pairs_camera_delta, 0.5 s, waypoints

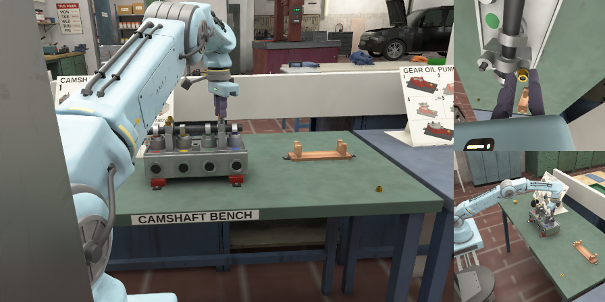R -23 -113 951, 1 94 34, -51 -28 81, 20. Base. Camera 395, -2 -94 -34

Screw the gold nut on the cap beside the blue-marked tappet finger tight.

position x=-4 y=+4 z=-8 rotation rx=-1.0 ry=-57.3 rz=-20.4 | base forward=+0 left=+0 turn_left=+0.0
